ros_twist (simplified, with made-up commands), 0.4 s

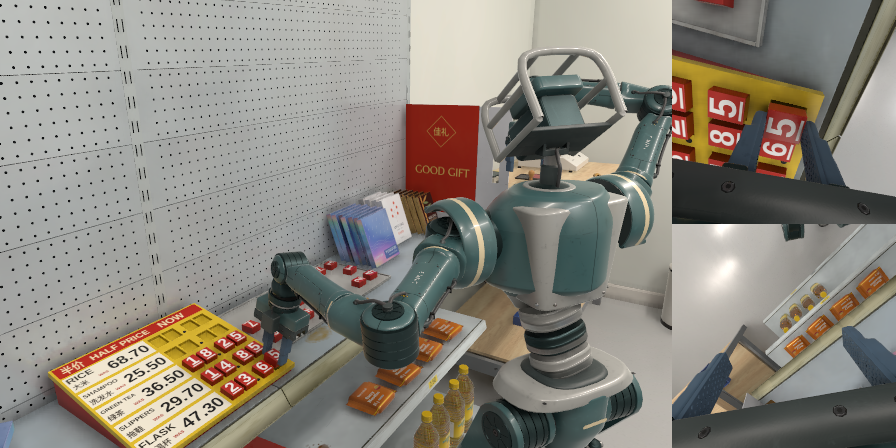R 347 -230 1262, 0 0 -100, 0 100 0, 110. L 179 567 970, 16 18 -97, -83 -50 -23, 35. Base. Camera -777 798 1561, 89 -35 -30, -38 -92 -4

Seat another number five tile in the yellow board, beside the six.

right_twist: {linear: {x: 0.000, y: 0.000, z: 0.000}, angular: {x: 0.00, y: 0.00, z: 0.00}}
right_gripper: {position: 0.110}
left_twist: {linear: {x: 0.002, y: -0.002, z: -0.017}, angular: {x: -0.07, y: 0.01, z: 0.00}}
left_gripper: {position: 0.025}
cmd_vel: {linear: {x: 0.000, y: 0.000}, angular: {z: 0.000}}
